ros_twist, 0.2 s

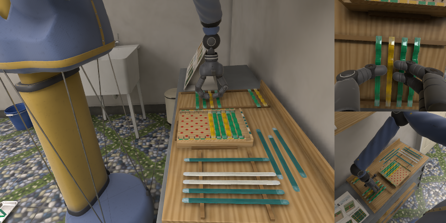R 616 207 37, 2 -11 -99, -97 -25 1, 14, tips 0 -19 159, 15 17 160, -15 17 160. Base. Camera 797 -789 499, -34 82 -46, 94 34 -9

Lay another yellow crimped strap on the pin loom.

twist: {linear: {x: 0.001, y: -0.001, z: -0.048}, angular: {x: 0.00, y: 0.00, z: 0.00}}
gripper: {position: 0.014}
thumb: {thumb_x: 0.000, thumb_y: 0.000, thumb_z: 0.000}
index: {index_x: 0.000, index_y: 0.000, index_z: 0.000}
middle: {middle_x: 0.000, middle_y: 0.000, middle_z: 0.000}
cmd_vel: {linear: {x: 0.000, y: 0.000}, angular: {z: 0.00}}
